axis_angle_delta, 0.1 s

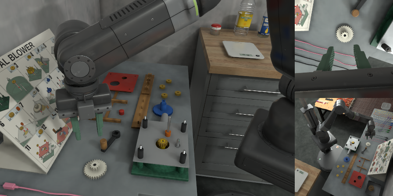R 478 406 143, 3 -1 -100, -60 -80 -1, 40. Base. Camera 145 662 514, 46 -70 -55, -82 -57 3

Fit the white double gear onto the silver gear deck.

position: 0.0 0.0 -5.1; rotation: 0.22 0.63 -0.75 2.1
base: 0.0 0.0 0.0
